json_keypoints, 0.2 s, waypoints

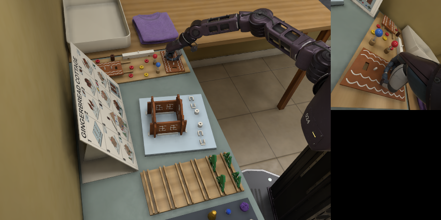R 542 -504 862, -1 1 -100, 100 -6 -1, 0, tips 15 31 90, 16 45 91, 5 37 59, -8 33 53, -18 33 48. Base. Camera 617 494 1750, -4 -62 -79, -100 0 5
{"arm": {"points": [542.6, -505.1, 982.1, 531.7, -503.8, 862.2, 551.7, -504.9, 862.0], "thumb": [14.7, 30.8, 89.9], "index": [16.2, 44.6, 91.1], "middle": [5.2, 36.6, 59.1], "ring": [-8.2, 33.5, 53.2], "little": [-17.6, 33.2, 48.0]}, "base": [0.0, 0.0, 0.000]}

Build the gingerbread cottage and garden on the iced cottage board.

{"arm": {"points": [542.8, -504.9, 982.5, 531.6, -503.6, 862.6, 552.0, -504.8, 862.4], "thumb": [15.3, 34.7, 88.4], "index": [16.7, 41.4, 89.1], "middle": [5.2, 36.6, 57.1], "ring": [-8.2, 33.5, 51.2], "little": [-17.3, 33.2, 46.2]}, "base": [0.1, 0.0, 0.000]}
